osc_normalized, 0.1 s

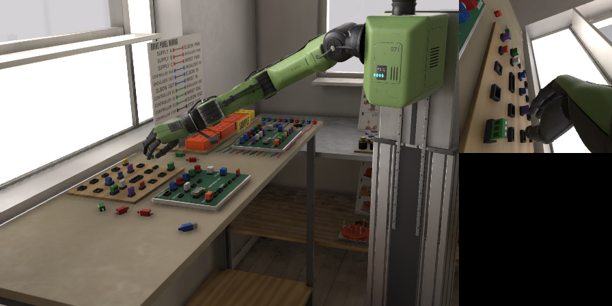R 491 -586 60, 18 -65 -74, 95 -8 30, 20, tips 15 29 125, 24 64 126, 6 65 126, -10 40 66. Base. Camera 1460 661 545, -69 -66 -30, -68 73 -4

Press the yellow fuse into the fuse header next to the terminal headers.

[0.009, -0.056, 0.001, 0.061, -0.036, -0.147, 0.57, 0.000, 0.000, 0.000, 0.000, 0.000, 0.000, 0.000, 0.000, 0.000, 0.000, 0.000, 0.000, 0.000, 0.000, 0.000]
